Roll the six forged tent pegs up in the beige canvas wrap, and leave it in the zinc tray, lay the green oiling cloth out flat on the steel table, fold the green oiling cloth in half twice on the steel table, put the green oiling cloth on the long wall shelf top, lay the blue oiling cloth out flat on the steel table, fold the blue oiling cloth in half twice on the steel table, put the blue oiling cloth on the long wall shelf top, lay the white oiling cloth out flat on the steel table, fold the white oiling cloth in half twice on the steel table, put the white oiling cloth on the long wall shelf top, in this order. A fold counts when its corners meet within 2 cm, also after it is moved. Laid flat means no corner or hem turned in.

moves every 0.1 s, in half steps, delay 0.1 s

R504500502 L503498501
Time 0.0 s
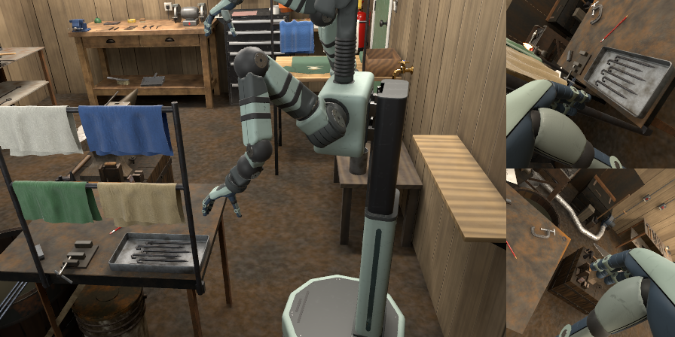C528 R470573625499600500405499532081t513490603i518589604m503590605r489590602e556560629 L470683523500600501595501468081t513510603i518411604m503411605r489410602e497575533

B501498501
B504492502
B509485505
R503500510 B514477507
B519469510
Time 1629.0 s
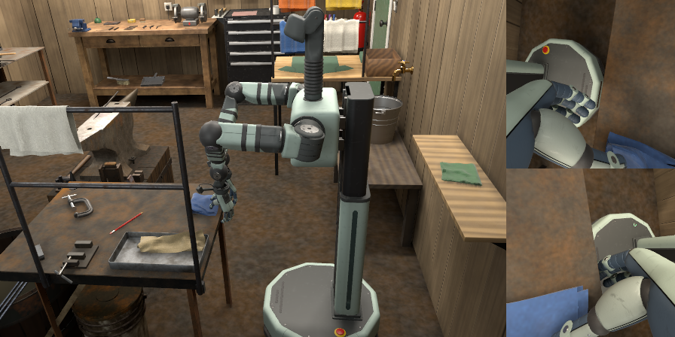C528 R454752646451583472577556532079t513494605i518585606m503585605r489585602e477644684 L454746613455580540434441546061t513497605i518424605m503424605r489424602e464640567

R501490502t501504501i500501500m500501500r500502500 L499502514498500497500t500503500i500497500m500496500r500496500
R501488502t501502501 L497502515t500503500i500497500m500496500r500496500
R500486500t500499500i500501500m500502500 L498502517498500497500t500503500i500497500m500496500
R500484500t500496499 L498500517t500504500i500496500m500496500r500496500
R500486500t499494499i500501500r500501500 L499502514496500498500
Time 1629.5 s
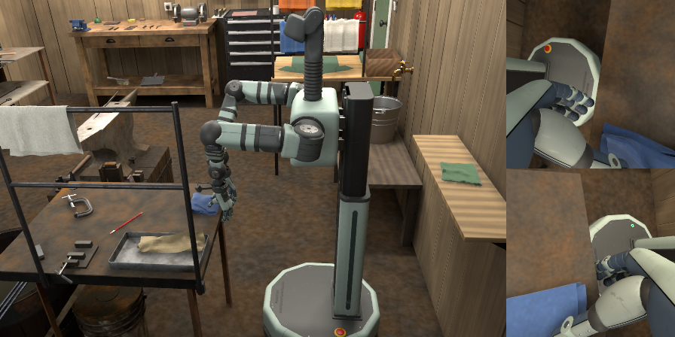C528 R454750647452583472577555532076t514498606i518586605m503586605r489587602e477642684 L453746617457582539432443547071t513502605i518419605m503419605r489419602e464641571

R501488502502500499500 L498502513t500504500i500496500m500496500r500496500
R501490502 L499500510499500498500r500497500
R502492499 L499500507499500498500
Lt500501500
hold
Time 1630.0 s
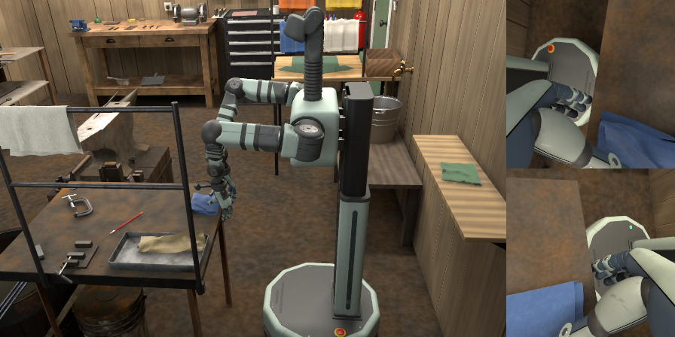C528 R454747647453584473577554533081t513492604i518587605m503587605r489588602e477640684 L452747620459583537431445548081t513507604i518414605m503414605r489414602e464642575

hold
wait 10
R500500500 L503502501
R501504502t500499500i500501500m500501500 L500504500i500499500m500499500r500499500
R501508502r500501500 L499510498499500498500
R499512503501500497500 L499514498t500501500i500499500m500498500r500498500
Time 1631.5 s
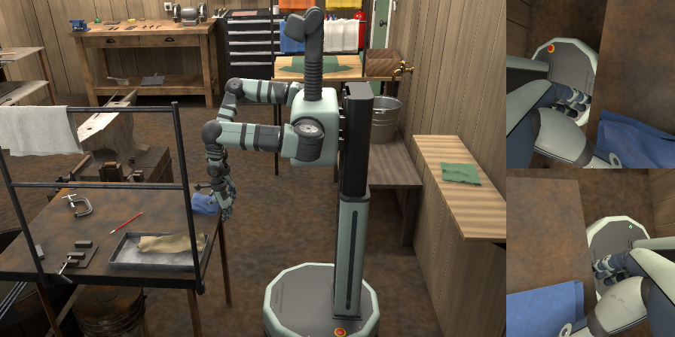C528 R454748647453584473578554533081t513491604i518588605m503588605r489588602e477641684 L452748620459584537431445548081t513508604i518413605m503414605r489413602e464643576

R499516503t500499500m500501500 L500516500499500498500
R500518504i500502500m500502500r500501500 L500516500499500498500t500501500i500499500
R501516502502500499500m500501500 L500514500499500498500t500501500m500499500r500499500
R501510502 L500510500499500498500
R503506501 L502506499499500498500
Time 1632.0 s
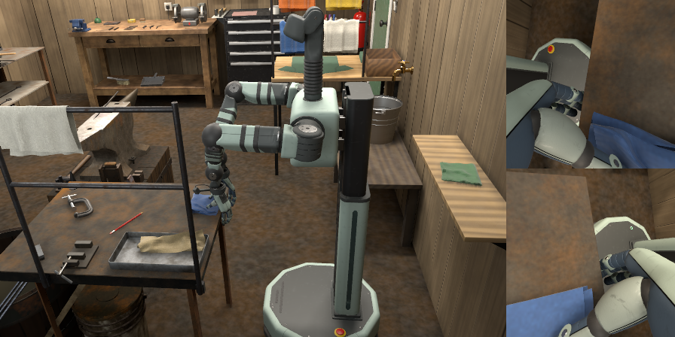C528 R453752648454585473578552533081t513490603i518588604m503589605r489590602e477644683 L452752620461585536430447548081t513509604i518412605m503412605r489411602e464647578

Rt500501501i500498501m500499500r500499500 L502504499t500498501i500502501m500501500r500501500
R503500498498500501500t500503501i500495502r500495500 L504500500501500502500t500496501i500503501r500505500
R505500497t500510503i500491502m500498500r500492500 L505498502502500503500t500490502i500506501m500502500r500507500
R507500496498500504500t500504501i500498500m500498500r500499500 L507498501502500503500t500497501i500502500m500502500r500501500
R509498495498500505500t500505501m500499500r500499500 L508500502502500503500t500495501i500498499m500501500r500502500
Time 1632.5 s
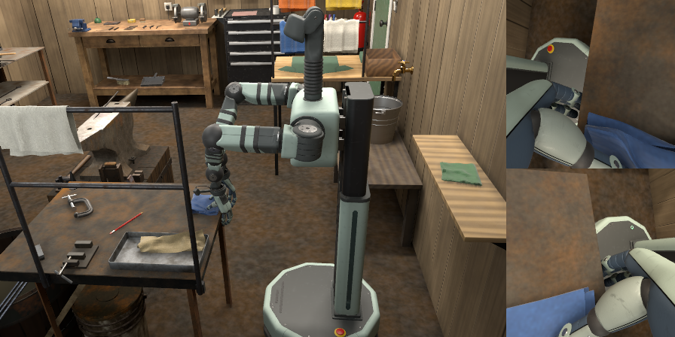C528 R454753648454584473578553533081t513491604i518582606m503588605r489584602e477644684 L452753620460584536431446548078t513506604i518418606m503413605r489416602e464647577

R509500495498500505500t500514503i500498501m500496500r500498500 L508500502503500505500t500486502i500501500m500503500r500502500
R507500496498500504500t500502501i500498500m500497500 L508498502503500505500t500497500i500496499
R510500497498500504500t500502500i500496500m500495500r500497500 L507498501503500505500t500501500i500498499m500505500r500503500
R508500498498500505500t499500500i500500499m500495500r500496500 L509500500505500504500i500498498m500505500r500504500
R507498496497500506500t500499500m500495500 L507500501505500504500i500504499m500505500r500504500
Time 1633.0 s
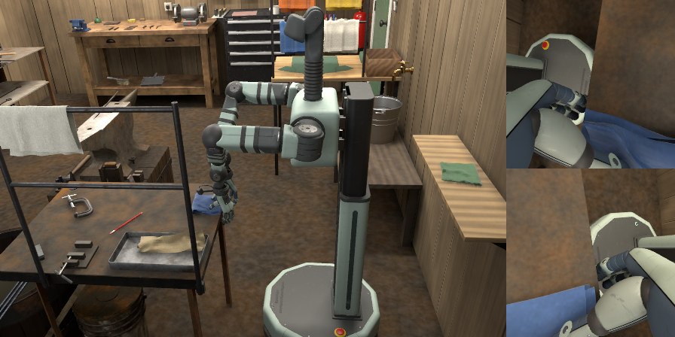C528 R455753647450582471575558531076t513493604i518579607m503583605r489582602e477644685 L454752621457581538433442547074t513504605i518419607m503417605r489418602e464646576

R507498496497500506500i500503498m500495500r500496500 L508498502503500505500t500497501i500497499m501500500r500501500
R507498496497500506500i500499498m500496500 L508498502503500505500t500487502i500499500m500502500
R508498498497502506500t500504501i500506499m500499500r500499500 L507498501506500506500t500499500i500496499m500503500r500503500
R508498498497502506500t500515503i500500499m500497500 L507498501506498506500t500498499i500502499m500505500r500504500
R507498496496500509500t500503500i500503499r500498500 L507500501504498507500t500496499i500506499m500505500r500505500
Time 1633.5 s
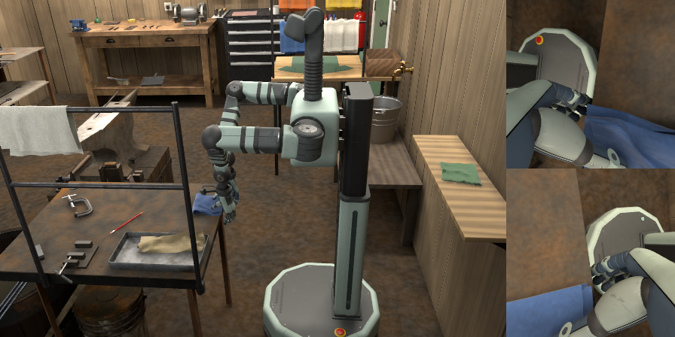C528 R457752646444577469572563529072t513495605i517582606m504577605r489577602e478644688 L455752622452577542436437544068t513501606i517419607m503423605r489423602e464646574

R507498496496500509500t500503499i500497499m500495500r500496500 L508500502505500509500t500492499m500505500r500505500
R508500498496500509500t500504499i500497498m500495500r500496500 L507498501507500508500t500492499i500506499m500505500r500505500
R508500498496500509500t500508499r500495500 L507498501507500508500t500497500i500503500m500504500
R507500496496500509500t500510500i500495499m500496500r500496500 L507500501505500509500t500496500i500504500m500504500r500504500
R507500496494500510500t500504500r500496500 L507500501506500510500t500495500i500504500m500503500
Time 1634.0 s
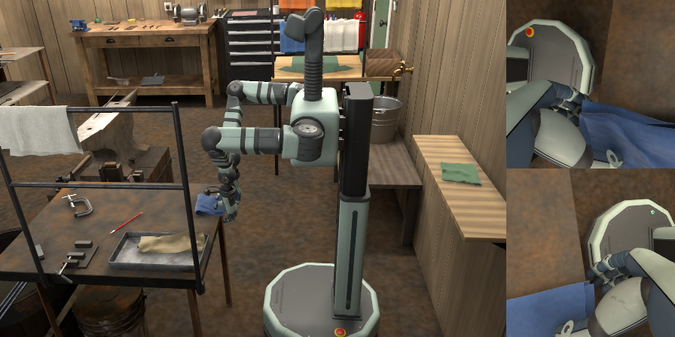C528 R458752645438571466566570526056t513504605i517575605m504570605r489572602e478645691 L457752622447571546440430540053t513494605i517427606m504430605r489430602e464647572

R506500499493502513500t500504500i500495500m500496500r500496500 L507500501508500509500t500496500m500504500r500504500
R508500498493502513500t500504500i500495500 L507500501509498511500t500496500i500504500
R507500496495500512500t500504500i500495500m500497500r500496500 L508500502509498511500i500502500m500501500r500503500
R507500496495500512500t500504500i500495500 L507500501508500509500t501487498i500506499m500503499r500504500
R506500499494502510500t500505500i500496500m500498500 L507500501507500508500t500498500i500502500m500502500r500502500
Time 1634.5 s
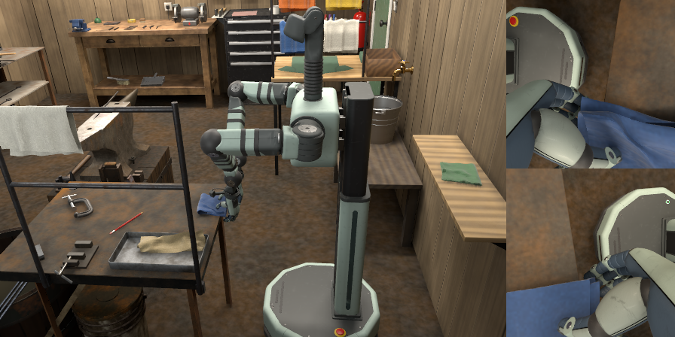C528 R459752644431562463558578522046t513508605i517567605m504566605r489566602e479647694 L458752623440562550447422534044t513489605i517433605m504434605r489435602e463649570

R504498500497502506500 L506500499504500507500t500499500i500501500m500501500r500501500
R502498499498500505500t500505500 L504500500502500503500t500492500i500504500m500503500r500504500
Rt501508499i500496499m500497499r500496500 Lt500499500i500501500m500501500r500499500
Rt500501500i501500500m499500500r500500499 L502500499501500502500t500495500i500503500m500502500r500501500
Rt500502500i500499500m500499500r500500499 L502500499t500499500i500499500m500499500r500498500
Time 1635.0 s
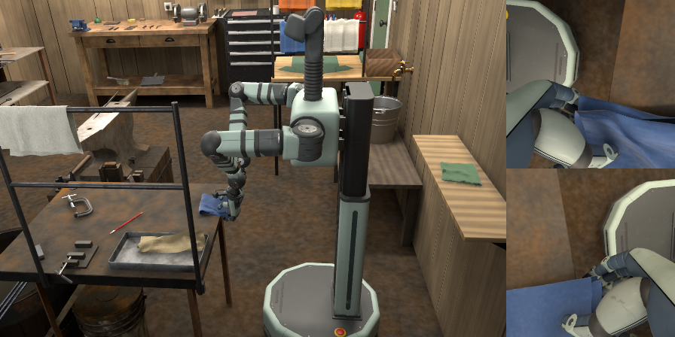C528 R459752644427557462554582520037t513513604i517562605m504563605r489563602e480648695 L458752623437559552450419531037t512486605i517437605m504437605r489437602e463649569

Rt500502500i500502500m500501500r500502500
Rt500503500i500501500m500501500
R502500499t500504500
hold
R504500500t500504500
Rt500503500r500498500 L504498500
R506500499501500502500t501507499i500497500m500498500r500495500 L506498499t501497500i500501500m500501500
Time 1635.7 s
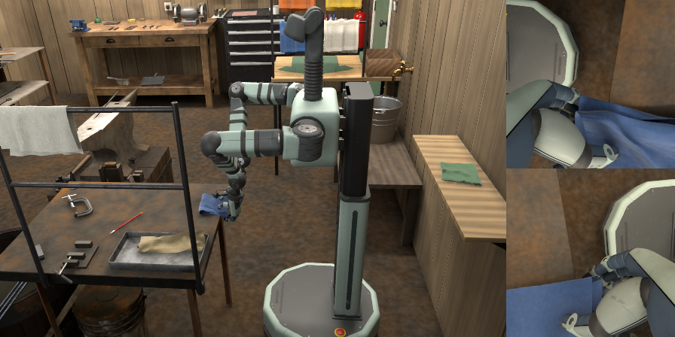C528 R460752644427557462554582520039t512512605i518564605m503564605r489565602e480648695 L459752623437558552451419531038t512486605i517436605m504436605r489436602e463649569

R506498499t500504500i500498500m500499500r500499500 L507498501499500503500t500498500m499500500r500502500
R506498499501500502500t501508499i500497500m500498500r500497500 Lt501492499i500504500m500502500r500505500
R504500500501500502500t500501500i500501500m500500501r500501500 L506500499501500502500t500499500i500501500m500501500r500501500
R503500498501500502500t500502500i500501500m500501500r500501500 L503500498501500502500t500499500
Rm500501500r500502500 L501500497498500501500r500498500
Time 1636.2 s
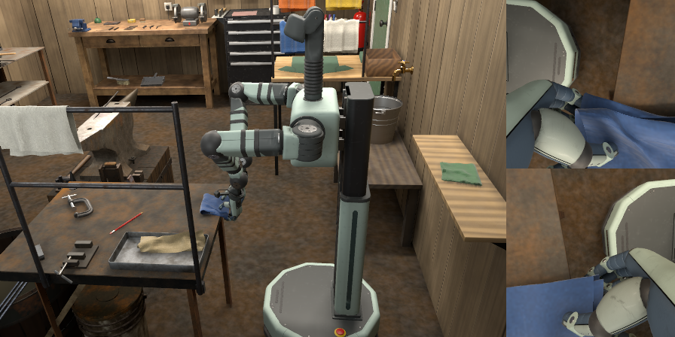C528 R461751644426556463553582520035t512514605i518562605m503562605r489561602e480648695 L460752623436557552452418531034t513484605i517439605m503438605r489439602e463650570

R500496500503500498500 L497496499496500500500i500499500
R497492502505500497500i500501500r500501500 L495492498495500498500i500499500m500499500r500499500
R492490502507500496500t501503499 L494488497495500498500
R492488502507500496500t501503499 L494486497495500498500t501500500
R495486503507500496500t500501500 L496486498493500499500t500501500
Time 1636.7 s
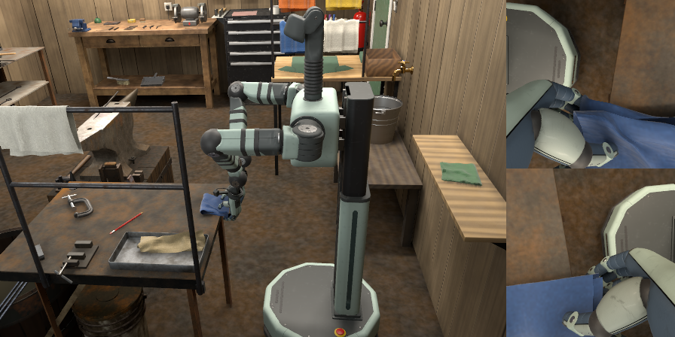C528 R460750644428560465555580524035t513516604i518563605m503563605r489563602e479646692 L458750622437559549452420535035t512484605i517437605m503437605r489437602e463647571

R498484501i500499500 L499486498495500498500t500500499m500501500
R502484499 L502484499t500499500
R502486499i500500501r500498500 L503486501t500498500i500501500m500501500r500502500
R503488501i500499500m500499500r500499500 L502488499t500494500i500503500m500501500r500505500
R504490500502500499500t500502500i500497500m500497500r500497500 L503490498t500498500i500502500m500502500r500503500
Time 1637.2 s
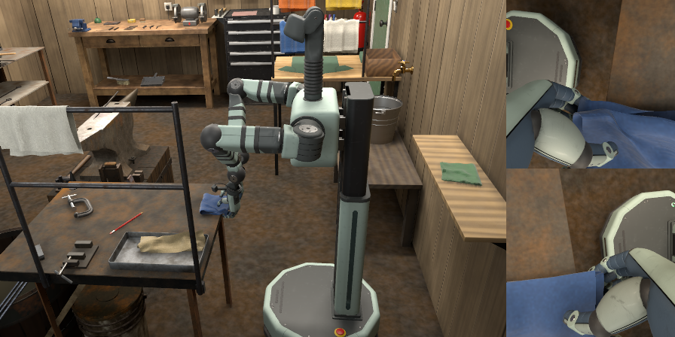C528 R459747645428561466556579525034t513516605i518563606m503563605r489563602e479642692 L458747622437561548451421537033t513483604i517438605m503438605r489438602e464644572

R504494500t500505499i500496499m500498499r500495500 L503494498499500498500t500495499i500503500r500503500
R503496498501500497500t500501500i500499500m500499500r500499500 L503496498498500497500t500501500i500501500m500501500
R503498501502500496500t500502500i500497500m500497500r500498500 L503498498496500498500t500499500i500503500m500503500
R503500501502500496500t500503500i500496500m500496500r500496500 L503500498496500498500t500496500m500501500r500504500
R503500501502500496500t500504500i500495500m500495500 L502500499497500495500t500501500i500501500r500501500
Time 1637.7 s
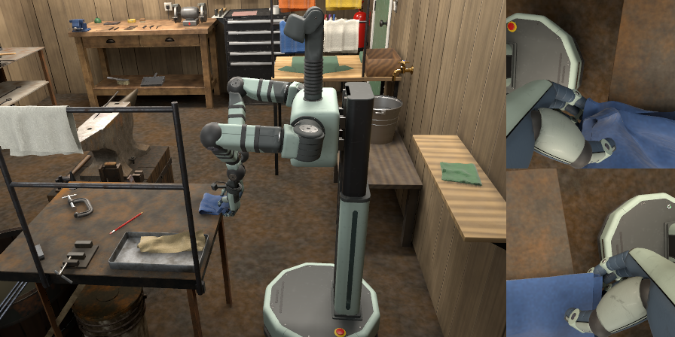C528 R460746645430563467557578527029t513519604i518560605m503560605r489560602e479641691 L458746622438563547450423538027t513480604i517441605m503440605r489442602e464643572

R503500501502500495500t500504500i500495500m500495500r500495500 L502500499497498495500t500498500i500503500m500503500r500504500
R503498501502500495500t500504500i500496500m500495500 L503500498496498498500t500497500i500505500m500505500
R505500502502500496500i500495500m500495500r500495500 L505500497498500497500r500505500
R503500501503500498500t500504500m500496500r500497500 L503500498498500497500t500496500i500505500m500505500
R503500501502500496500t500504500i500495500m500495500r500496500 Lt500497500i500505500m500505500r500505500
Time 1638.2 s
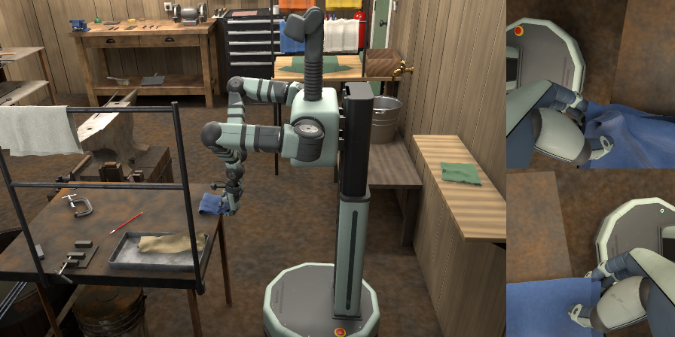C528 R460746645432567468560575528015t513525604i518552605m503552605r489553602e479641690 L459746621440567545446426540018t513476604i517446605m503445605r489447602e464643573

R503500501t500504500i500497500 L503500498499500498500t500497500i500505500m500505500
R504500502501500497500t500504500i500495500m500495500r500495500 L505500497498500497500t500496500i500506500m500505500r500505500
R505502502t500504500i500495500m500495500r500494500 Li500506500m500505500r500506500
R503500501502500499500t500505500i500494500m500495500r500494500 L502500499t500496500i500506500m500505500r500506500
Rt500506500i500493499m500494500r500494500 Lt500495500i500507499m500505500r500506499
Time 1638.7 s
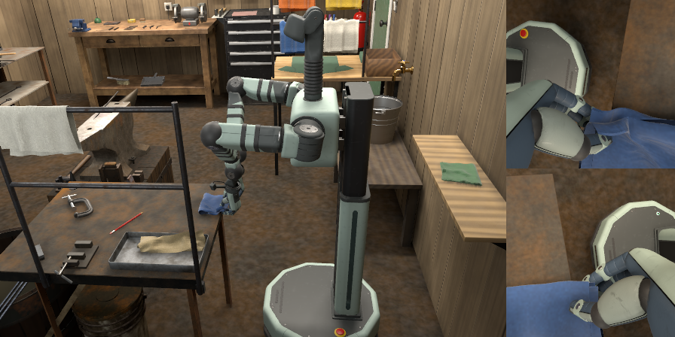C528 R461747646434569469562573529005t513528605i518546606m503545606r489545603e478641690 L459747621442569543445428541005t513471604i517454606m503453605r489455603e464643573

R502500499t500505500i500492498m500494500r500494500 L502500499499500498500t500495500i500507498m500505500r500506499
Rt500508498i499495498m500498499 Lt500493500m500506500
Rt501521493i498488496m501494497 Lt500497499m500506499
Rt503532487i498483493m501491495 Lt501484494i499510496m500504497
Rt504536483i498481490m501490494 L502500499t502472489i498516493m501507495
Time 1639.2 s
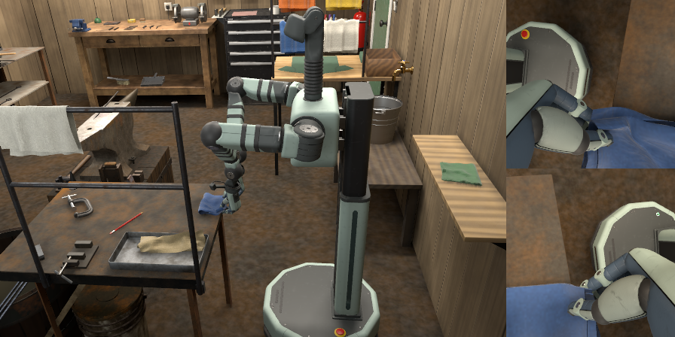C528 R461747646434569469562572529002t512528606i517543606m503542606r489539603e478641689 L459747621443570543444428541002t513472606i518458606m503459606r489462602e464643573

Lt504465483i497520490m501509494
Lt504466484
hold
hold
R502496499 L502496499
R500488500 L499488498
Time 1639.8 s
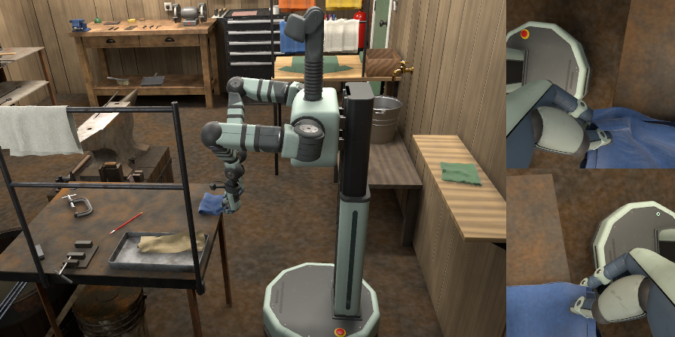C528 R461746645434569469562573529001t513529606i519543606m502542606r489540603e478641689 L459746621442569543444428541000t513471606i518458606m505458606r489462602e464643573

R498478501500502500500i497481491 L497476499501498502500
R496468500 L495466498502498503500
R492458498499504503500 L494458497502498503500
R491450496498504504500 L492450498502496503500
R491448496 L492448498
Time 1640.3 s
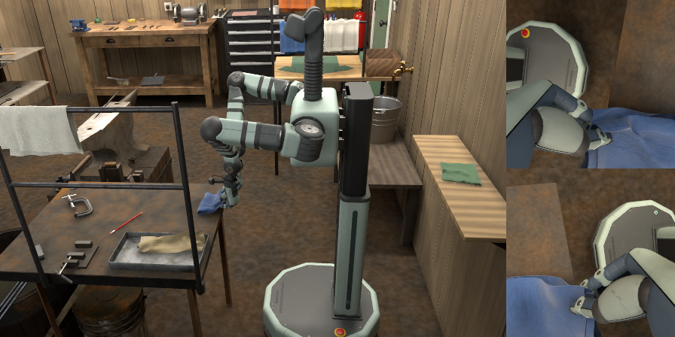C528 R459739645433568470562573527000t513529606i518542606m502542606r489539603e479636690 L458739620441568543445427540000t513471606i518458606m505458606r489462602e464638571

R491448496 L491448496
R490448494e511468507 L490448494
R491448492 L491448492
R492448491 L491448492
R492448491502498499500 L492448491499502498500
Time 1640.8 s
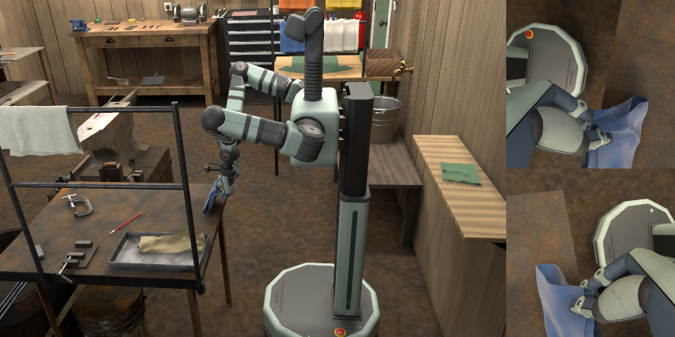C528 R456724644433567470562574527000t513529606i518542606m502542606r489539603e483624692 L455723619440567543445426539000t513471606i518458606m505458606r489462602e467625566

R492448493 L492448491
R491446492502498499500 L493448492499502498500
R493448492 L493448492
R496448493502498499500 L496448493497502499500e512476481
R497454495 L497454495e511478482
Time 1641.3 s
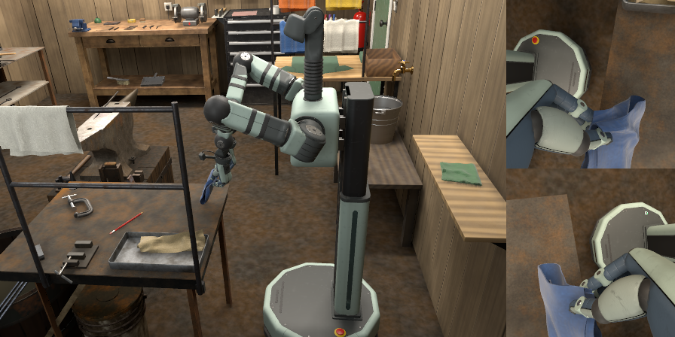C528 R454710642434569470562573529000t513529606i518542606m502542606r489539603e487614692 L453710617442569543445427541000t513471606i518458606m505458606r489462602e471616560

R497462495 L497462495
R498474497499500498500 L498472497
R499482498 L499482498
hold
L502498499
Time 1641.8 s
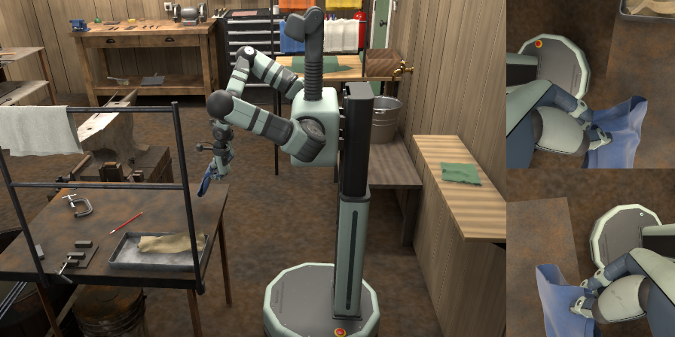C528 R453703641435569470563572529000t513529606i518542606m502542606r489539603e490610692 L452703616442569543445428542000t513471606i518458606m505458606r489462602e473612558

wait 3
R502496499 L502496499
R502488499e497494499 L502488499e500492500
R502476499e497482499 L502476499e500480500
R503464501e497468499 L503464501e500466500
R503452501e500458500 L503452501e500458500
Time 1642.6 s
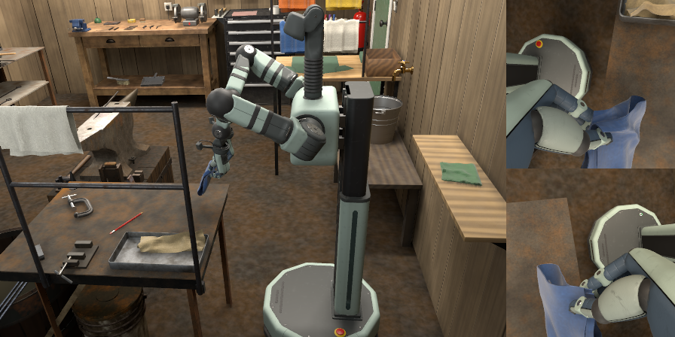C528 R453700641435569470563572529000t513529606i518542606m502542606r489539603e490606692 L452700616442569543445428542000t513471606i518458606m505458606r489462602e473607558

R503444501e503450501 L503444501e503450498
R502448499e502454499 L502448499e502454499
R502456499e499460498 L502456499e500460500
R502460499e497462499 L502460499e498462501
R503458501e497460499 L503458501e498460501
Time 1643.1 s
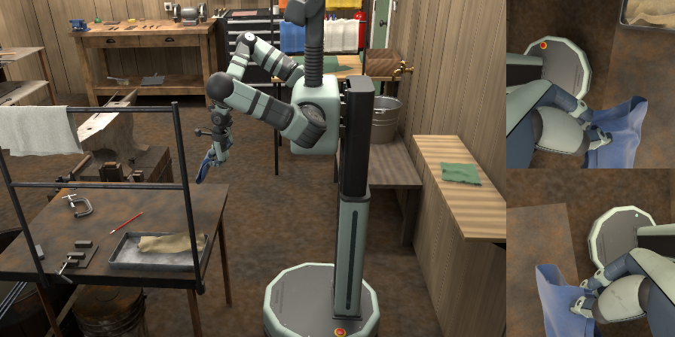C528 R453687641435569470563572529000t513529606i518542606m502542606r489539603e490594692 L452687616442569543445428542000t513471606i518458606m505458606r489462602e474595557

R503458501e497460499 L503458501e498460501
R503456501e499460498 L503456501e500460500
R503458501e499462498 L502458499e500462500
R502462499e497464499 L502462499e498464501
R502460499e497464499 L502460499e498462501
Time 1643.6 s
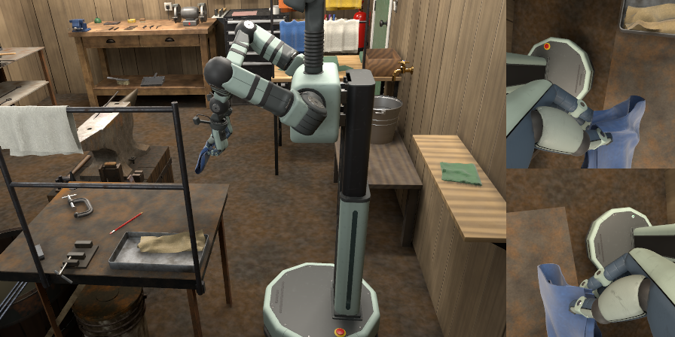C528 R453676641435569470563572529000t513529606i518542606m502542606r489539603e490583692 L452676616442569543445428542000t513471606i518458606m505458606r489462602e474584557

R502460499e497462499 L503460501e498462501
R503462501e497462499 L503462501e498462501
R503470501e494468497 L504470500e495468503
R503484501e494482497 L503484498e494482501
R502494499e496496498
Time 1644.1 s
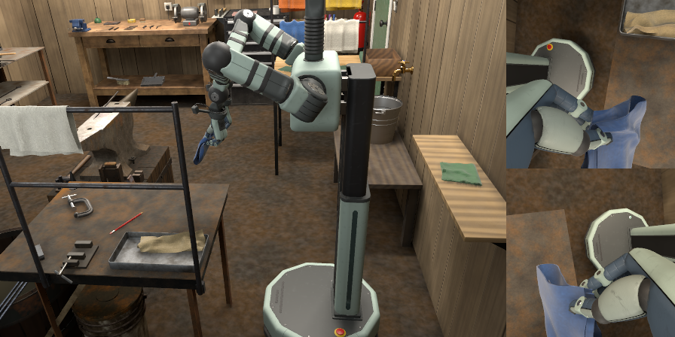C528 R453667641435569470563572529000t513529606i518542606m502542606r489539603e490574692 L452667616442569543445428542000t513471606i518458606m505458606r489462602e473575558

hold
hold
hold
hold
hold
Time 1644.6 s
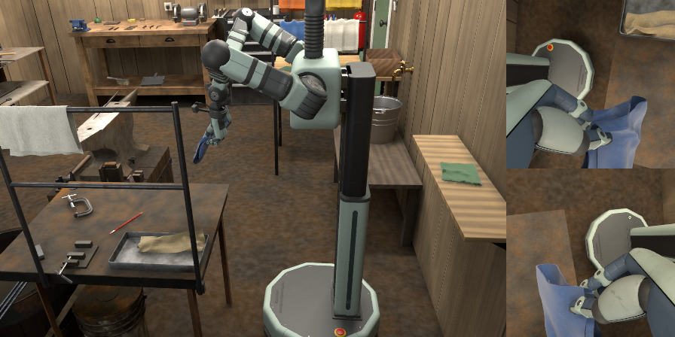C528 R453667641435569470563572529000t513529606i518542606m502542606r489539603e490574692 L452667616442569543445428542000t513471606i518458606m505458606r489462602e473575558

hold
hold
B500500499
B501500496
L503498501 B501500492
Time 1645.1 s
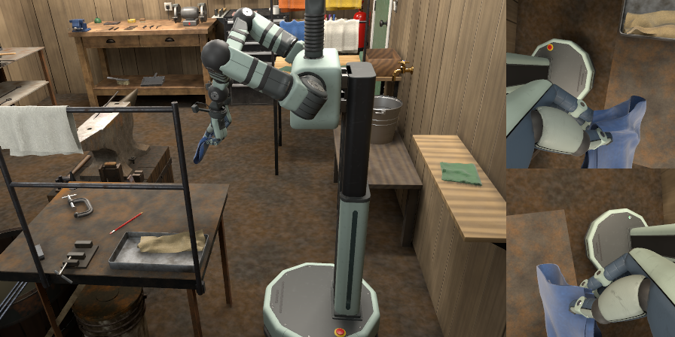C528 R453667641435569470563572529000t513529606i518542606m502542606r489539603e490574692 L452667616442569543445428542000t513471606i518458606m505458606r489462602e473575558

B502500488
B503500484
B504500480
B504500477
B504500474
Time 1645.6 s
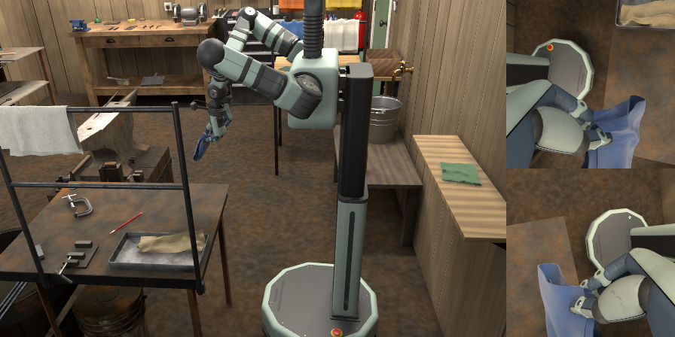C528 R453667647433569473565572525000t512529606i518542606m502542606r489539603e492574696 L450667623444569546447428545000t513471606i518458606m505458606r489462602e469575562

B505499470
B506499466
B507500463
B507500459
B507499455
